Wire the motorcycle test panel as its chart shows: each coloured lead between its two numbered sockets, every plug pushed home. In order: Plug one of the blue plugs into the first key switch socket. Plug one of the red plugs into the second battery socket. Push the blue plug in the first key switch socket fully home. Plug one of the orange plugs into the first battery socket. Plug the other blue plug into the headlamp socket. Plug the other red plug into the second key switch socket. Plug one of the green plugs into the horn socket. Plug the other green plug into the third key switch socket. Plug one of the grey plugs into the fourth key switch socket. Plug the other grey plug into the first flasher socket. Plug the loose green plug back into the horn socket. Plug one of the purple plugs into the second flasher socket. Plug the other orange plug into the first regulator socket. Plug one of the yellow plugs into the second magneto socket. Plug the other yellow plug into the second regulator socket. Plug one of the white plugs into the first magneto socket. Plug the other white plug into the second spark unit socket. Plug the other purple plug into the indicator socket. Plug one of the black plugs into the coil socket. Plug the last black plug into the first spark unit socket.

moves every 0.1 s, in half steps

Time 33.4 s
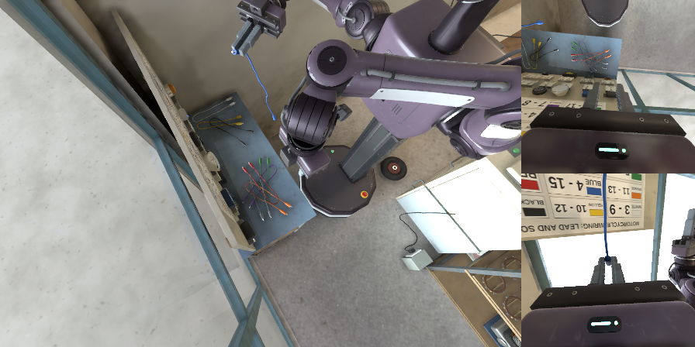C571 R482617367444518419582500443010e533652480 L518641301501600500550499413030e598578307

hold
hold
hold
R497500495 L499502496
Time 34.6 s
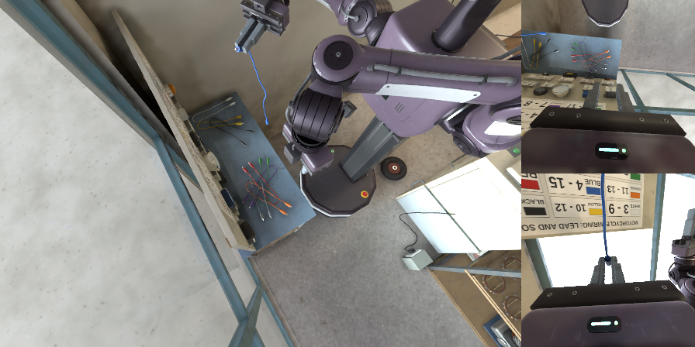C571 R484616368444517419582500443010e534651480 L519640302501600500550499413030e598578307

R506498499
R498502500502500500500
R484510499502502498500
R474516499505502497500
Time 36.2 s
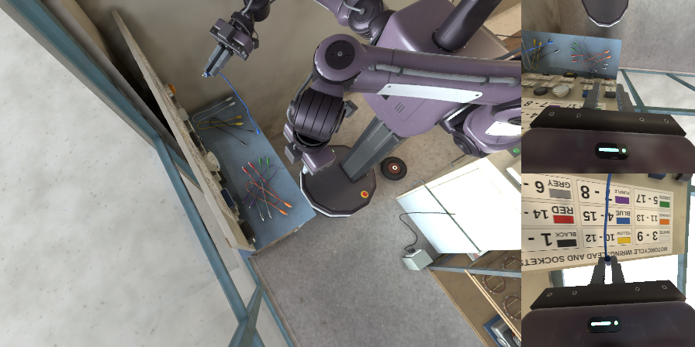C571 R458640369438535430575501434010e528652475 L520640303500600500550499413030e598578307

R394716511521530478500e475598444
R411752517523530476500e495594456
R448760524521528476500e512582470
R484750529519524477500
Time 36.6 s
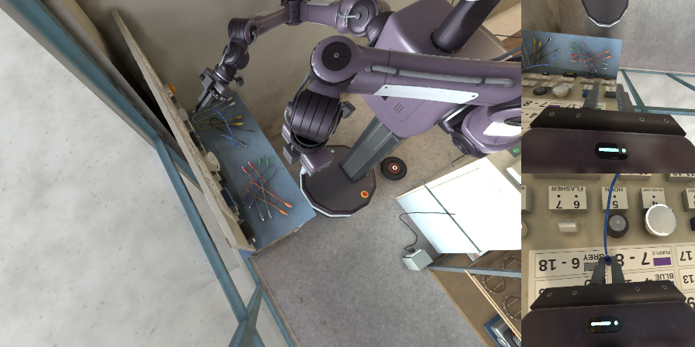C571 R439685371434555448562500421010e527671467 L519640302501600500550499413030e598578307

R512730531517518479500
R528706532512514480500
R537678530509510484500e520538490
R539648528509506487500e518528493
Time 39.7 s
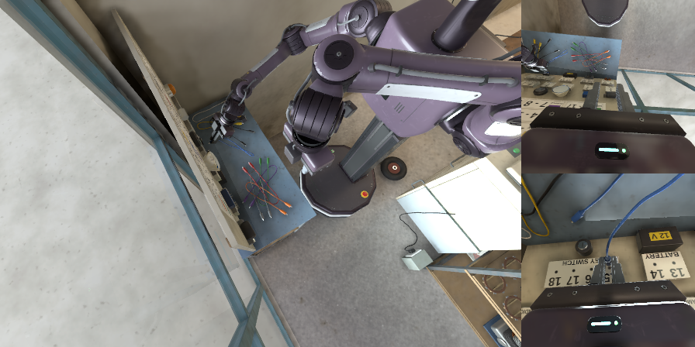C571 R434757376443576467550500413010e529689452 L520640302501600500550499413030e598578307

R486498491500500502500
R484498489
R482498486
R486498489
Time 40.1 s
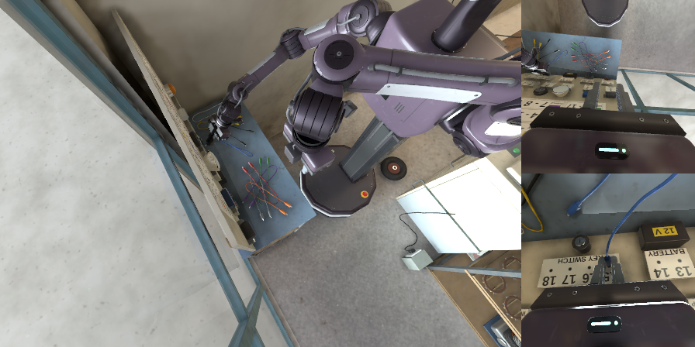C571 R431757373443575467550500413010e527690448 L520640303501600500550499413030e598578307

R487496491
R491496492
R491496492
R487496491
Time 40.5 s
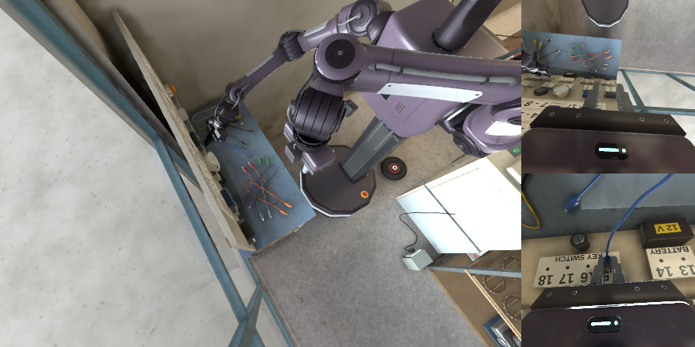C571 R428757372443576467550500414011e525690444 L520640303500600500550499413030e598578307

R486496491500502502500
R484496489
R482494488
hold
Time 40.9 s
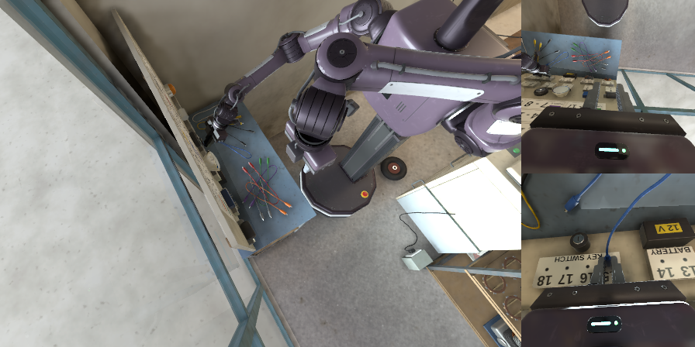C571 R428757372444577468550501413011e524690442 L520640303500600500550499413030e598578307

R482492490497500505500
hold
hold
R495492495
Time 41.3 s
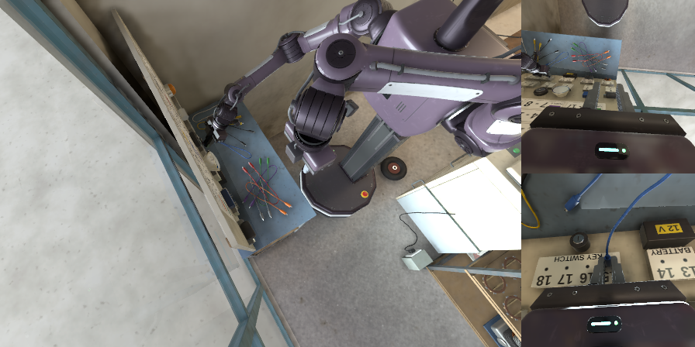C571 R428757372444577468550501413011e524690442 L520640303500600500550499413030e597578307

R504492501
R506492501
hold
hold
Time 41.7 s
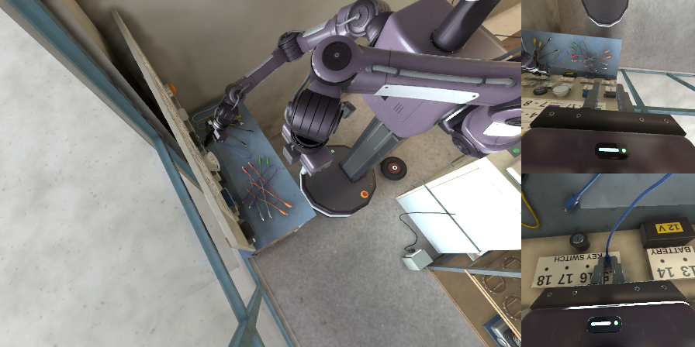C571 R428757372443575468550501413011e525690444 L519640302501600500550499413030e598578307

hold
hold
L506504499
L507512495500502500500
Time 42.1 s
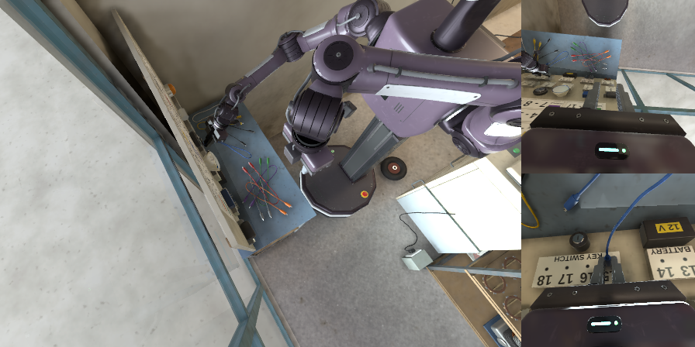C571 R428757372443575467550500413011e525690444 L519641302501600499550499413030e599578306

L506526491502504498500
L504540489505506497500
L505554487505508495500
L507566487505510495500
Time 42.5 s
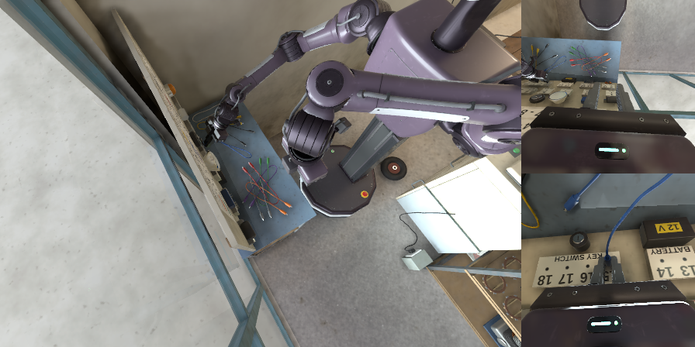C571 R428757372443575467550500413011e526690444 L520651300504600502545500411030e597581300

L509576487507512495500e476538448
L513588486509514496500e474548440
L515596489509514498500e477556434
L516602491510514500500e481564431
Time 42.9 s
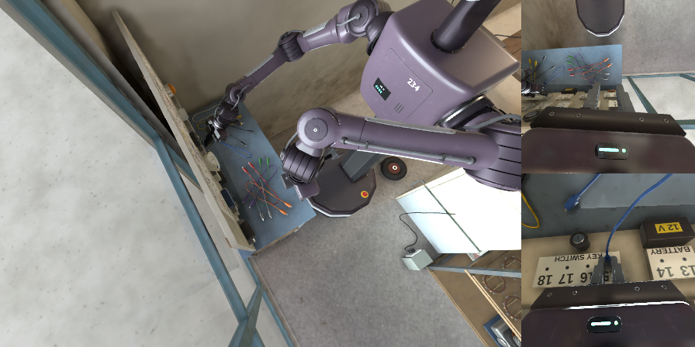C571 R428757372443575467550500413011e526690445 L521671297508599508535505407030e593590286

L518606493510514500500e486572430
L521608498511512504500e492580429
L524608501513510507500e502588429
L528604502513508509500e510596431
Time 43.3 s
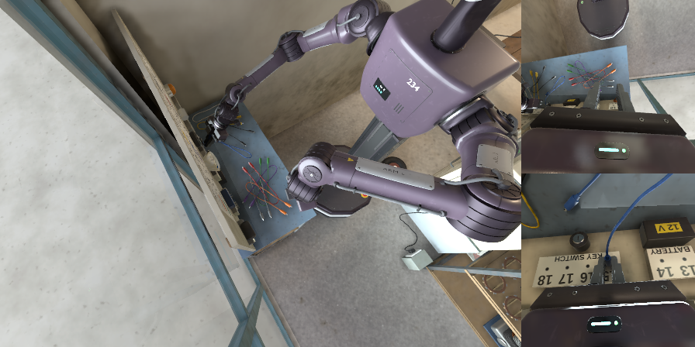C571 R428757372443575467550500413011e526690445 L525695297506598517527514405030e593607270

L531600500510506512500e519596437
L533598499507502514500e530596443
L533590497507498516500e541598449
L536582493505494517500e552596455
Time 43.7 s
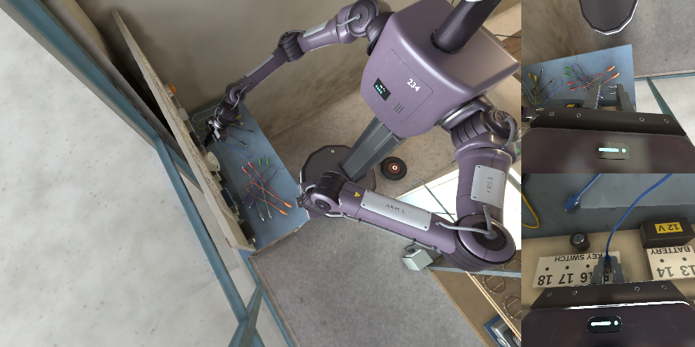C571 R428757372443575467550500413011e526690445 L531716296496597522524522406030e601628256

L540576486501490516500e561588463
Re495498495 L543570478497488516500e565578472
L546562473493486513500e571574480
L548552467491484513500e572562486
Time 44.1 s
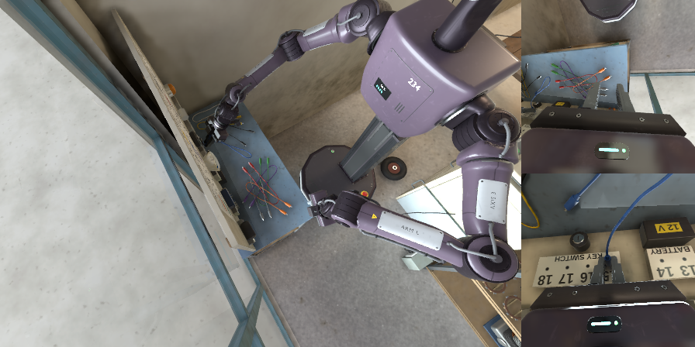C571 R428757372443575467550500413011e525689445 L539730292485597519530523407030e616646250

L553548460487484512500e571546492
L554540456486484509500e570536496
L554532456484484507500e567530499
L556526456483486505500e561522502
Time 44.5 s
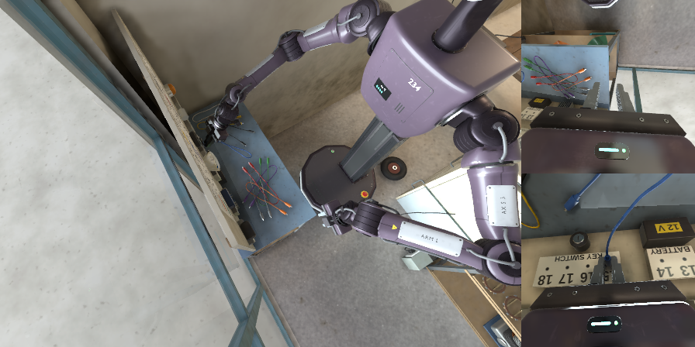C571 R428757372443575468550501413011e525690445 L552740282476597504541514410030e633655248

L553518458483488503500e555514503
L549512461483488503500e548508504
L544510466485490503500e540504506
L538506473487492502500e532502504
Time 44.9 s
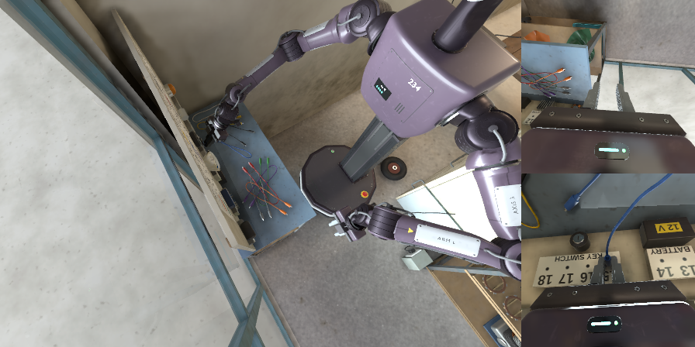C571 R428757372443575468550501413011e525690445 L562743273474596491548505412030e645656249

L533504478490494500500e522500504
L524500484492496500500e514498503
L514500491e508500502
L507500497498500500500
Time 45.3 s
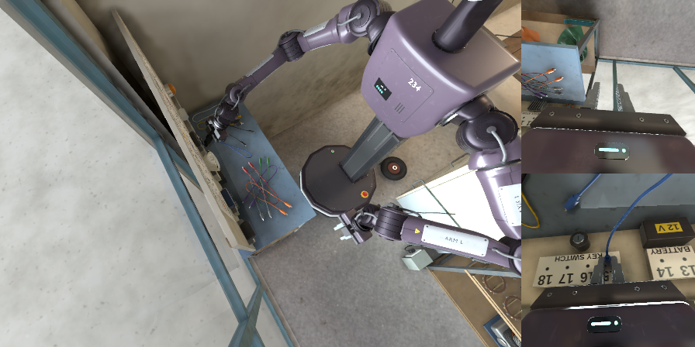C571 R428757372443575468550501413011e525690444 L566743270474596486550500413030e649656250

hold
L502498500
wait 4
L502498502
hold
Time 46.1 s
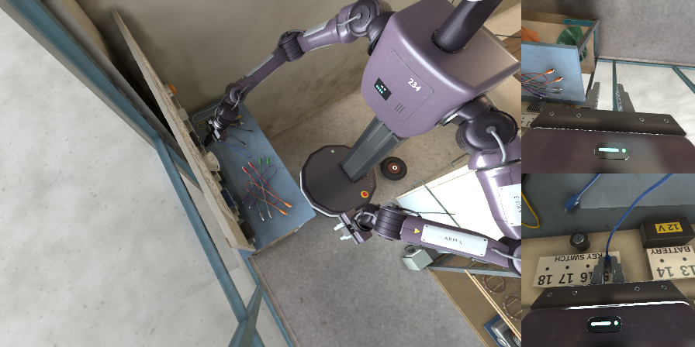C571 R428757372443575468550501413011e525690445 L566743270474596485550500413030e649656250

hold
hold
R504494501500500502513
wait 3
R504500503
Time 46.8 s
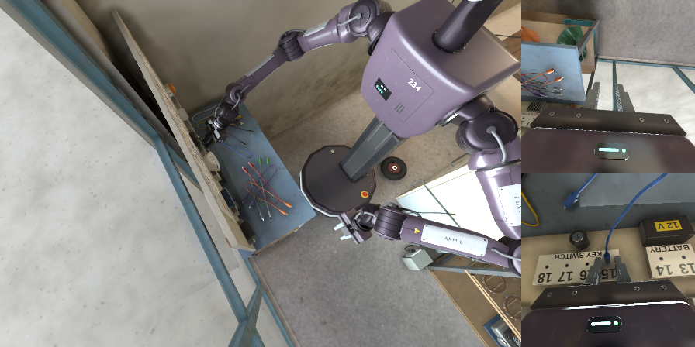C571 R428756371442575467550501413024e525690445 L566743270474596485550500413030e649656250

hold
R509496504
R524480513
R545468519500506498506
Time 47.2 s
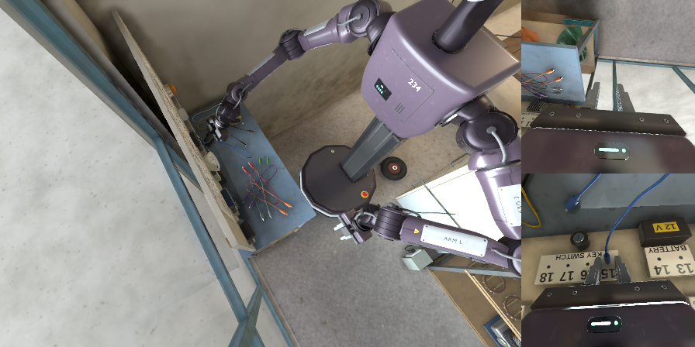C571 R429756372442575468550501413024e526689448 L566743270474596485550500413030e649656250

R571462510500520498500
R589466494500536498500
R593480472501550496500
R588494457501560496500
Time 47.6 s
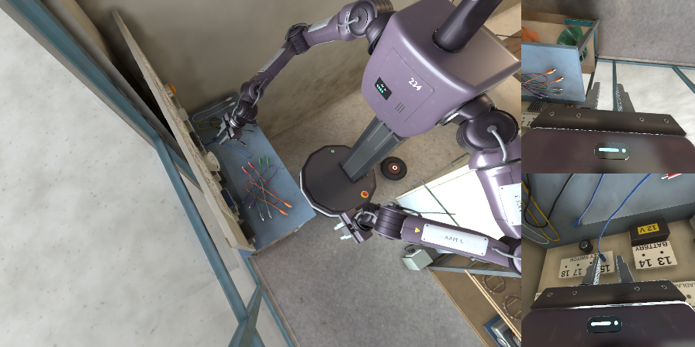C571 R445748373438576479532500405030e533692453 L566743271474596485550500413030e649656250

R583504452501562496500
R580512449501562494500
R574522446499562494500
R567532442499562496500
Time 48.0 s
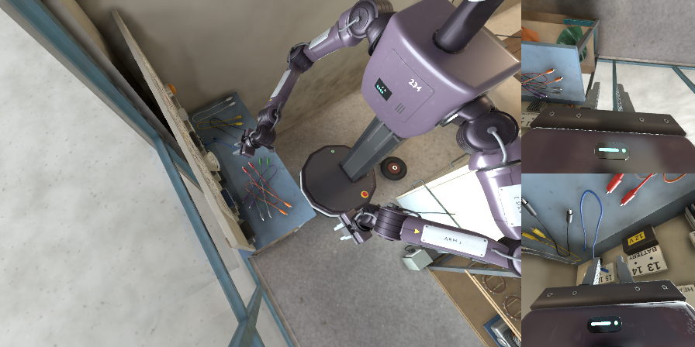C571 R464751360440579512480500402030e534701436 L566743270474596485550500413030e649656250

R558544436499562496500
R546554432499560496500
R541558431499556496500
R530558441496552497500
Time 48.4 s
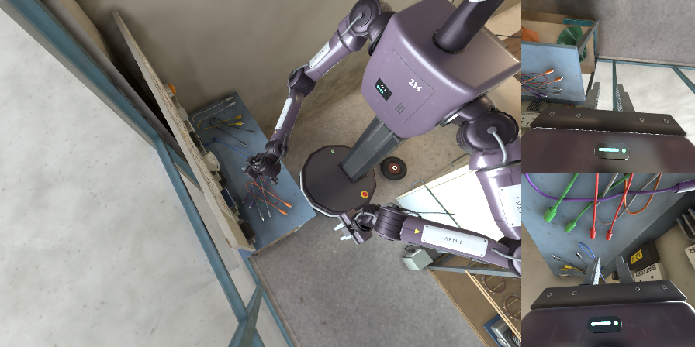C571 R475763345454581537438501421030e534702408 L566743270474596485550500413030e649656250

R509552475496540499500 L502498502
R490544508498526500500
R480528527498512500500
R483512525
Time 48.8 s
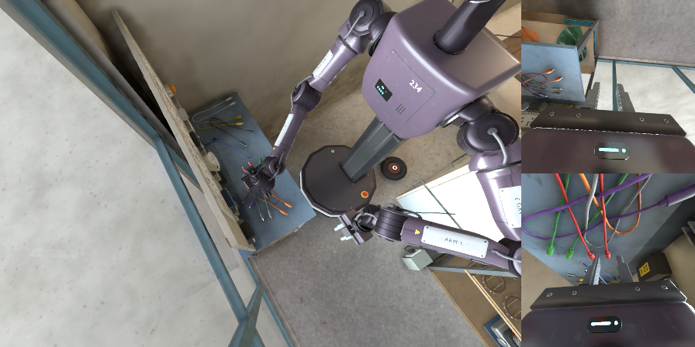C571 R474772343463581545422500437030e536699394 L566743270474596485550500413030e649656250

R491504516
hold
hold
hold
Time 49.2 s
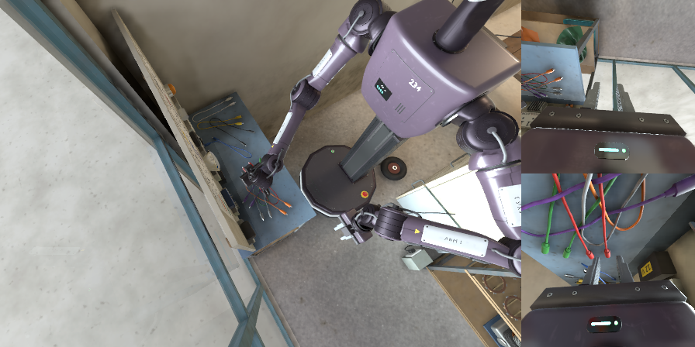C571 R473773345463582545423500437030e536699395 L566743270474596485550500413030e649656250

hold
hold
R501498506
R500500508
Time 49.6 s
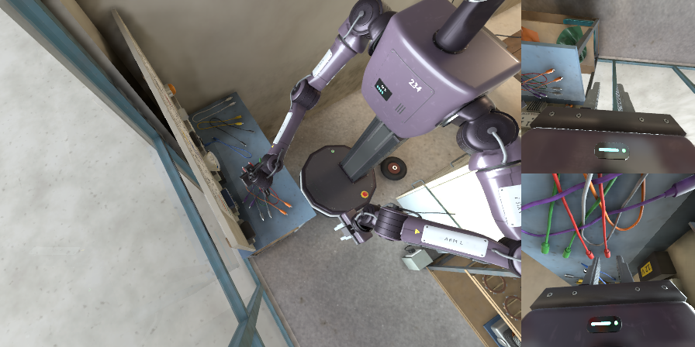C571 R473773345463582545423500437030e536699395 L566743270474596485550500413030e649656250

hold
hold
hold
R493512513493498493500
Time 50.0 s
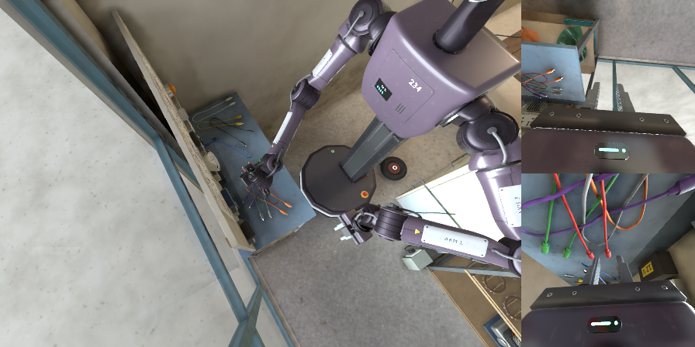C571 R473774345464582544423500436030e536700396 L566743270474596485550500413030e649656250

R487528522488496489500
R490532520489498492500
R496526509
R502516502
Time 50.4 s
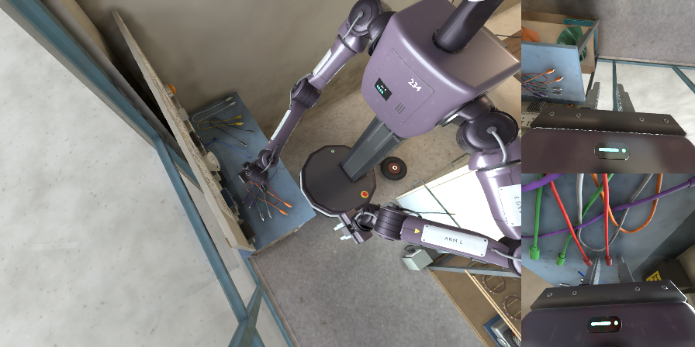C571 R471780349468586539424501435030e537701398 L566743270474596485550500413030e649656250

hold
hold
R501498504500498500470
hold
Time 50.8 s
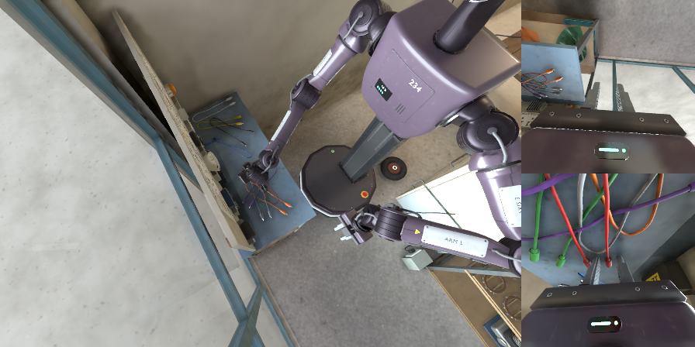C571 R471780348467586539424501435030e537701397 L566743270474596485550500413030e649656250

hold
hold
hold
hold
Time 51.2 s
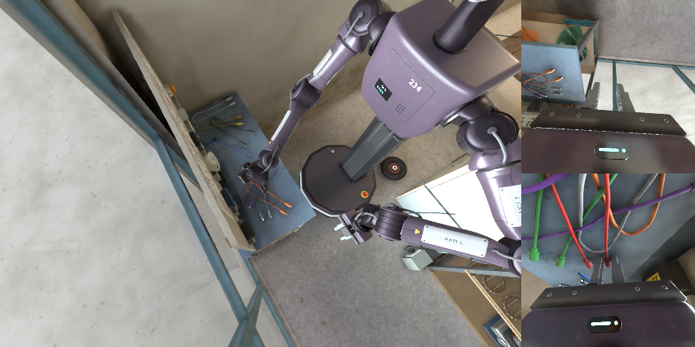C571 R471780348467586539424501435011e537701397 L566743270474596485550500413030e649656250

hold
hold
hold
hold
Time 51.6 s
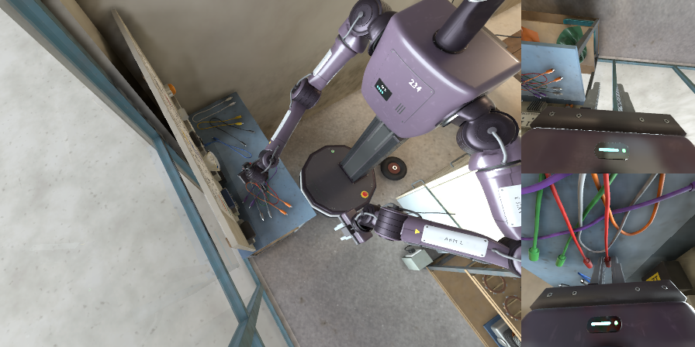C571 R471780348467586539424501435011e537701397 L566743270474596485550500413030e649656250

hold
hold
R502498500
hold
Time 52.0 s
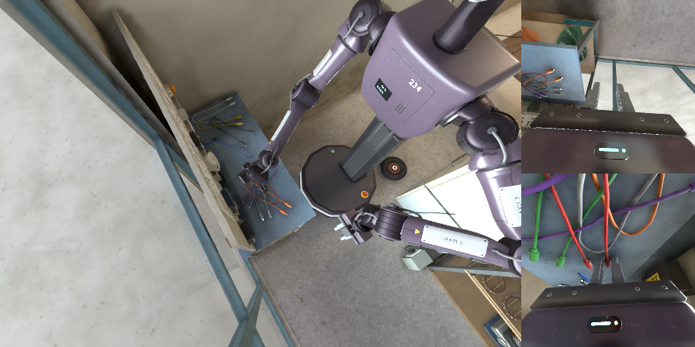C571 R471780348467586539424501435011e537701397 L566743270474596485550500413030e649656250

hold
hold
hold
hold
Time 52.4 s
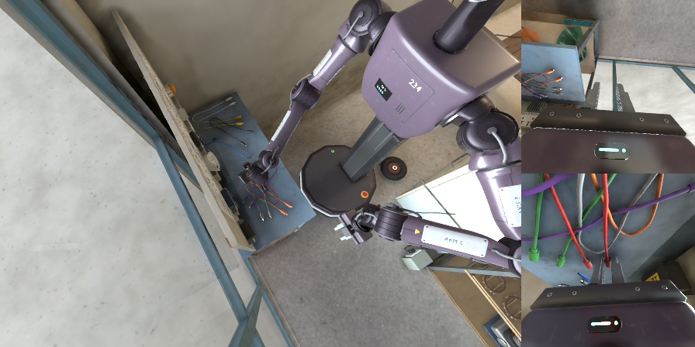C571 R471780348467586539424501435011e537701397 L566743270474596485550500413030e649656250

hold
hold
hold
hold
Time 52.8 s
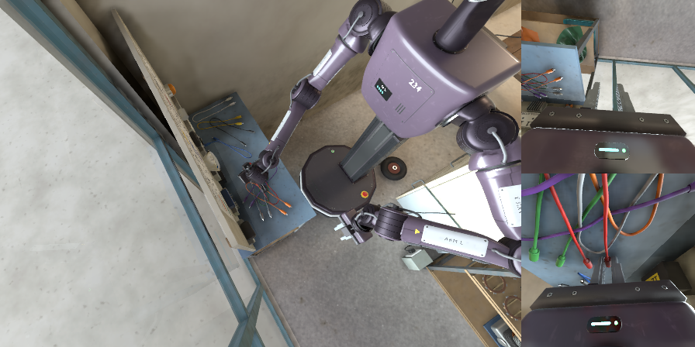C571 R471780348467586539424501435011e537701397 L566743270474596485550500413030e649656250

R502486502
R504472501
R508462500500492500500
R512458500500482502500
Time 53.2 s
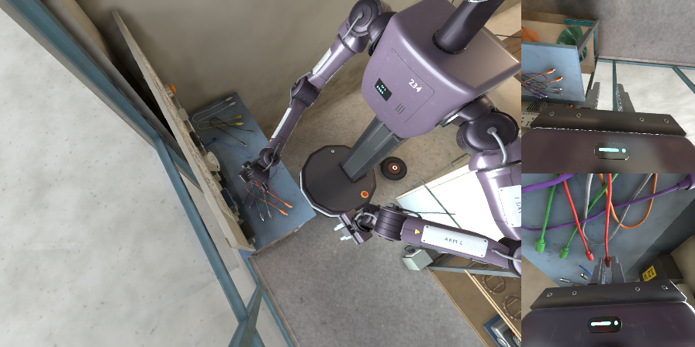C571 R472774347465586537427500431011e537702401 L566743270474596485550500413030e649656250

R516462501502474502500
R518468504502472502500
R520462502502470502500
R518448500504468503500
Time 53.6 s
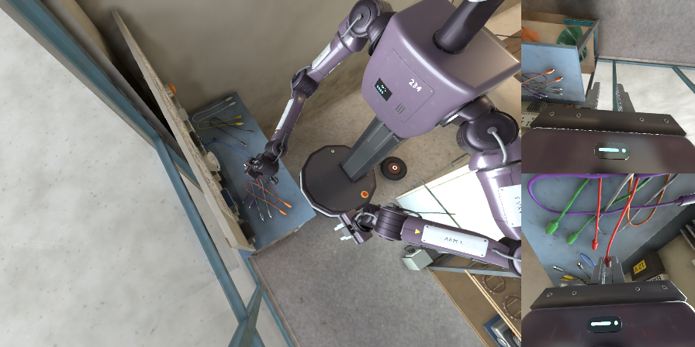C571 R476766347456585529445500417011e537705412 L566743270474596485550500413030e649656250

R522428494505462507500
R522412490506456511500
R520410490507454516500
R517412489507456518500
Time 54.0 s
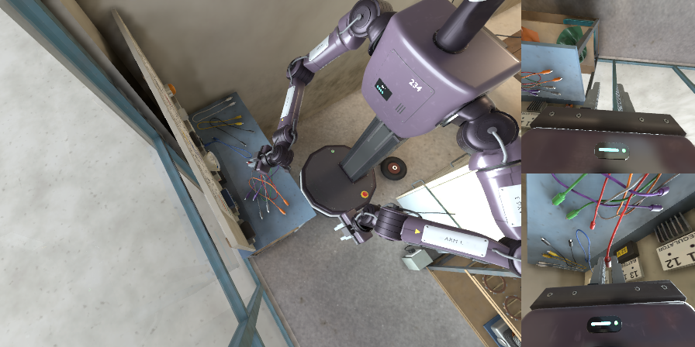C571 R480747345440579515475500403011e533702424 L566743270474596485550500413030e649656250

R517414487504456519500
R515412485502458521500
R511404484500462522500e467464530
R510394482499464526500e465458523
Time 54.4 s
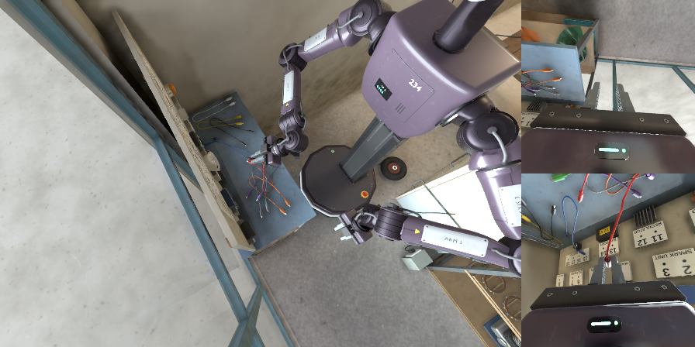C571 R483730341428569498503500400011e525694433 L566743270474596485550500413030e649656250

R504390480496472528500
R500390480496478528500
R498392481494482527500
R498392481492486527500
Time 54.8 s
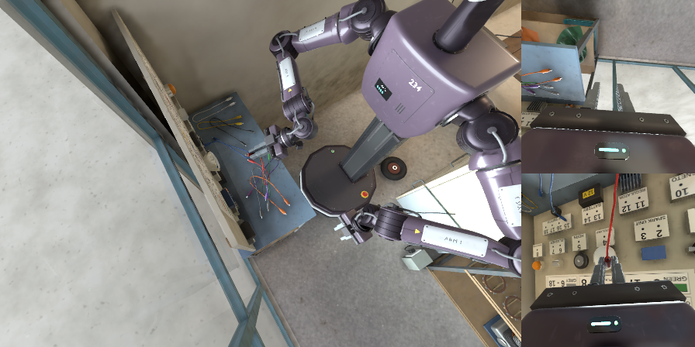C571 R484706336416552482522500402011e516682435 L566743270474596485550500413030e649656250

R499392484492488527500
R498392487493488525500
R498396489493492523500
R500400490493494523500
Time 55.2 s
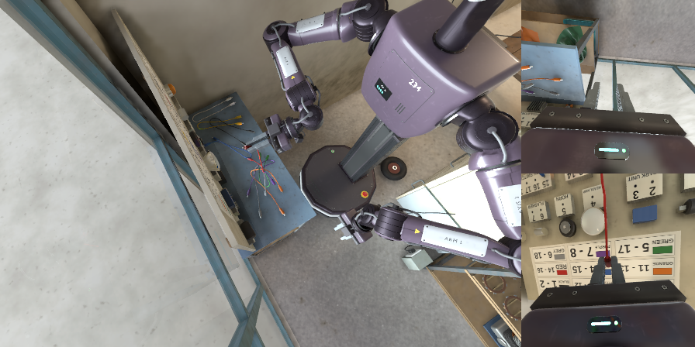C571 R483682333410534472530500405011e510671435 L566743270474596485550500413030e649656250

R502402492492494521500
R501402494492494521500
R499402494492496521500
R499402494492498521500
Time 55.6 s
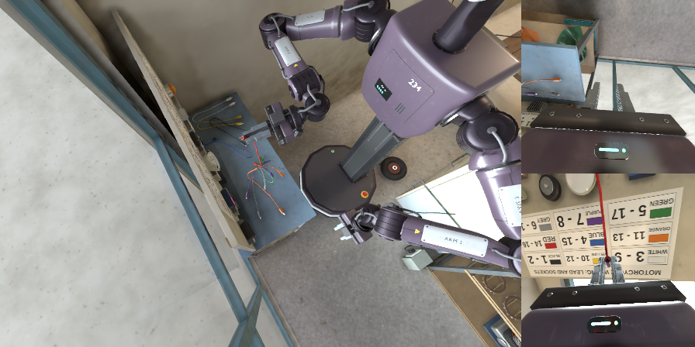C571 R483661331407517467534500406011e507663433 L566743270474596485550500413030e649656250

R501402496492498519500
R503404496494498519500
R503406496494498519500
R501410496492498519500
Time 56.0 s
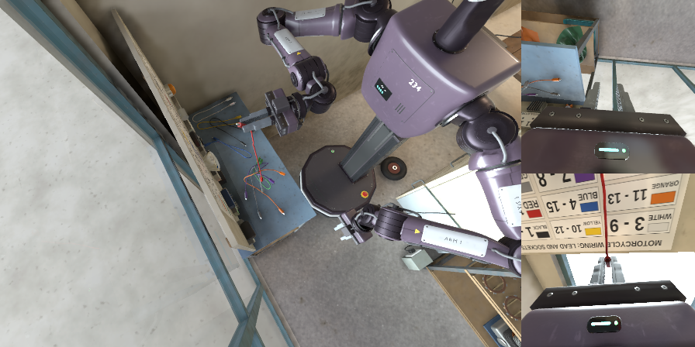C571 R483638329406500465535500406011e505655431 L566743270474596485550500413030e649656250

R501420496492498517500
R502432498495498515500
R502442500496498511500
R502448500496498509500
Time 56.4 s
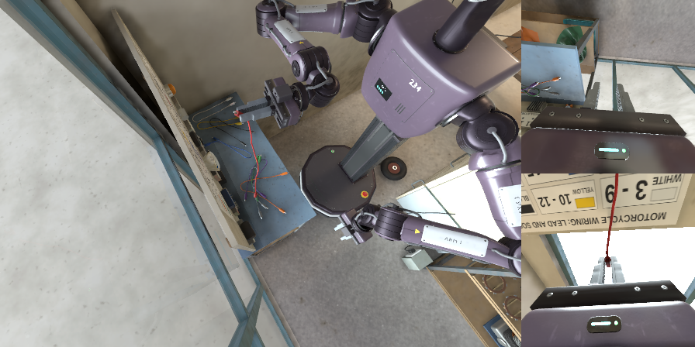C571 R483624328407489464536500407011e504647430 L566743270474596485550500413030e649656250

R502454500496498509500
R502458500496500509500
R502466502497500505500
R502478502497500504500
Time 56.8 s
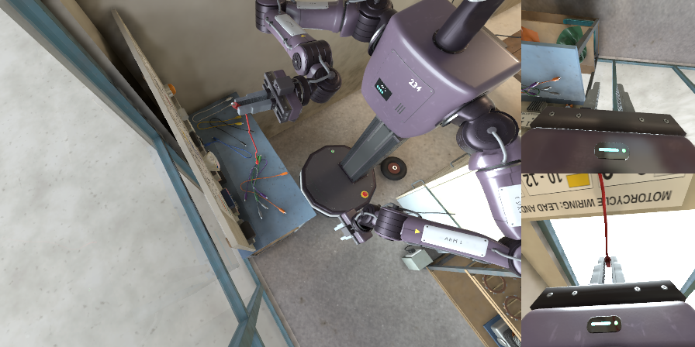C571 R483616327408483464537500407011e503642429 L566743270474596485550500413030e649656250

R502490502
hold
hold
hold
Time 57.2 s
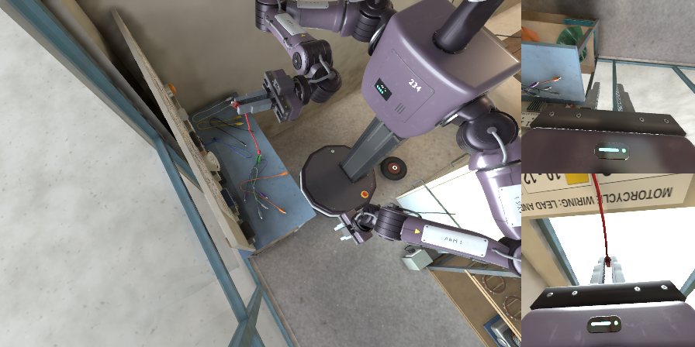C571 R483615327408483464537500407011e503641429 L566743270474596485550500413030e649656250

hold
hold
hold
hold
